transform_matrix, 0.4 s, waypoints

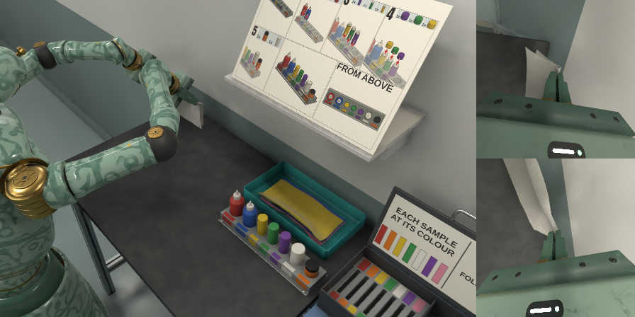R 705 -105 187, 67 1 -74, 74 0 67, 2. L 708 108 187, 68 0 -73, 73 0 68, 2. Base. Camera 5 -1069 962, 52 55 -66, 73 -68 0
right matrix: -0.008 0.742 0.671 0.705 1.000 0.003 0.008 -0.105 0.004 0.671 -0.742 0.187; gripper: 0.002
left matrix: 0.004 0.732 0.682 0.708 1.000 -0.004 -0.002 0.108 0.001 0.682 -0.732 0.187; gripper: 0.002
base: 0.000 0.000 0.000

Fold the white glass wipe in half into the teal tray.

right matrix: -0.008 0.741 0.672 0.705 1.000 0.004 0.008 -0.105 0.003 0.672 -0.741 0.187; gripper: 0.000
left matrix: 0.004 0.731 0.683 0.708 1.000 -0.004 -0.002 0.108 0.001 0.683 -0.731 0.187; gripper: 0.000
base: 0.000 -0.010 0.000
